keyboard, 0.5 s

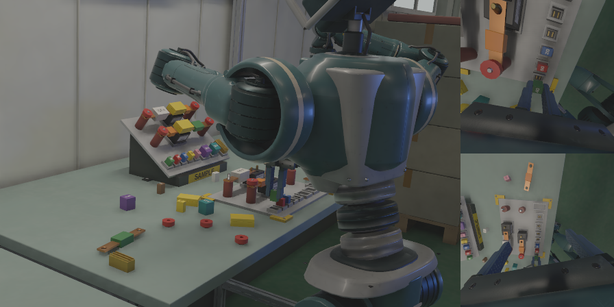R 253 219 1532, 0 100 1, 96 0 -27, 110. L 139 421 1339, 0 100 -1, 85 0 -52, 19. Base. Camera 480, 2 24 97, 100 -7 0

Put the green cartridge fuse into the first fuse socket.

L> d3 f8 w1 e1 x19
